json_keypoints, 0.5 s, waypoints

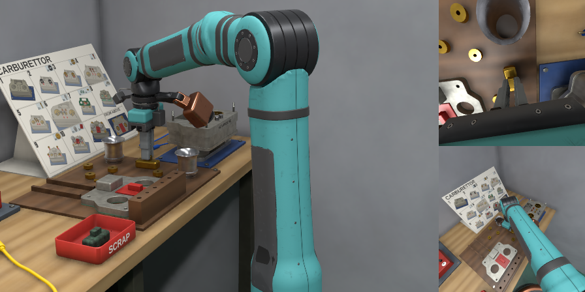R 650 -31 38, 0 0 -100, 61 -79 0, 11. Camera -736 672 539, 80 -53 -30, -55 -83 0
{"arm": {"points": [650.0, -31.5, 158.0, 640.6, -19.1, 38.1, 659.3, -43.5, 38.0]}}

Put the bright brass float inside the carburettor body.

{"arm": {"points": [651.1, -32.6, 184.8, 641.0, -21.7, 64.8, 660.7, -43.1, 64.7]}}
